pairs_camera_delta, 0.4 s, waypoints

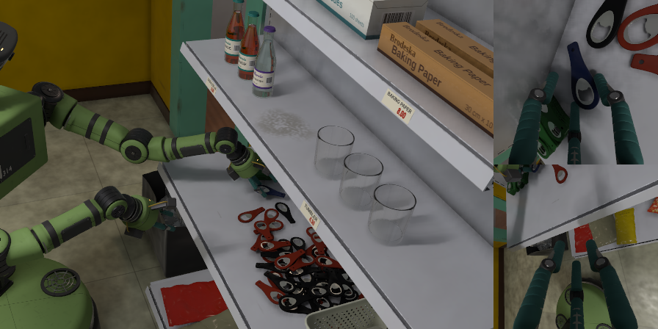R -217 156 1650, 47 28 84, 59 61 -53, 35. L 60 66 1946, 52 60 61, -19 77 -60, 56. Camera 1896, 9 -82 -57

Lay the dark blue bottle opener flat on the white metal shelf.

R: position x=+0 y=+0 z=+0 | L: position x=+0 y=+5 z=+3 rotation rx=+0.4 ry=-0.1 rz=+0.0 grip=-6
